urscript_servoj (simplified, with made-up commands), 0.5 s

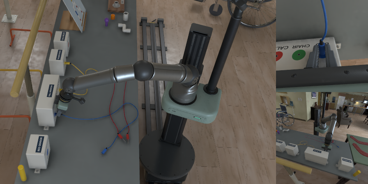R joints 35 57 -39 70 37 48 -4, 431 -597 77, 10 -29 -95, 95 30 0, 13. Torso joints 500. Base. Camera 1485 15 1523, -68 -13 -72, -29 95 10
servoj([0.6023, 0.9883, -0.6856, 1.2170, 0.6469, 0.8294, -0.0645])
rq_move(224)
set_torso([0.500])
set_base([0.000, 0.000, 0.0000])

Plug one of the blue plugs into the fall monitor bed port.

servoj([0.6011, 0.9881, -0.6863, 1.2180, 0.6460, 0.8279, -0.0636])
rq_move(192)
set_base([0.000, 0.000, 0.0001])
